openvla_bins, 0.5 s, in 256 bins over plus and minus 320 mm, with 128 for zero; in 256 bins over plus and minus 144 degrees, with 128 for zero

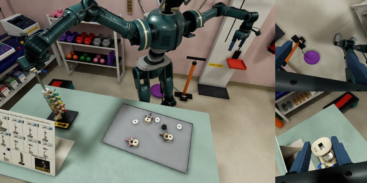R -489 -112 699, -61 23 76, 53 -58 61, 40. L 718 -325 1105, -2 72 70, -87 33 -37, 110. Base. Camera 840, 2 -71 -70

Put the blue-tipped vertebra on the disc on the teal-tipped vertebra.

128 135 135 128 128 128 78 128 128 128 128 128 128 255 128 128 128
